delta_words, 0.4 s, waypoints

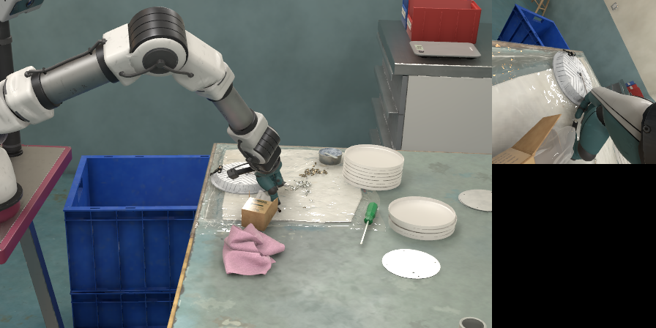R 85 870 1773, 37 93 6, -17 0 99, 15, tips 17 26 107, 17 68 108, 7 44 74, -10 40 66. Camera 869, 1 40 92, 100 -2 0

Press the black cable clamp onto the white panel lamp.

R left 1 down 1 close 4t500505500i500496501m500500500r500500500
